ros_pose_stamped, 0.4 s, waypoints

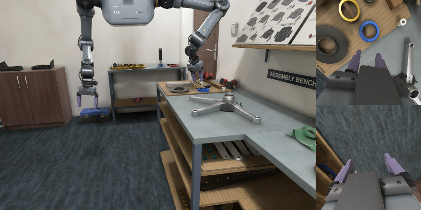R 171 -295 -10, 4 -11 -99, -21 -97 10, 94. L 126 434 109, -18 29 -94, 71 70 8, 45. Base. Camera 1425 -28 363, -94 13 -30, 15 99 -3
right_pose: {position: {x: 0.1713, y: -0.2949, z: -0.0099}, orientation: {x: 0.993, y: -0.103, z: 0.024, w: 0.055}}
right_gripper: {position: 0.0940}
left_pose: {position: {x: 0.1259, y: 0.4336, z: 0.1087}, orientation: {x: -0.376, y: -0.910, z: -0.102, w: 0.141}}
left_gripper: {position: 0.0449}
base: {forward: 0.0000, left: 0.0000, turn_left: 0.000}

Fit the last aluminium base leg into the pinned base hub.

right_pose: {position: {x: 0.1714, y: -0.2950, z: -0.0098}, orientation: {x: 0.993, y: -0.103, z: 0.024, w: 0.055}}
left_pose: {position: {x: -0.0121, y: 0.3734, z: 0.1054}, orientation: {x: -0.485, y: -0.851, z: -0.160, w: 0.120}}
base: {forward: 0.0001, left: -0.0001, turn_left: 0.000}
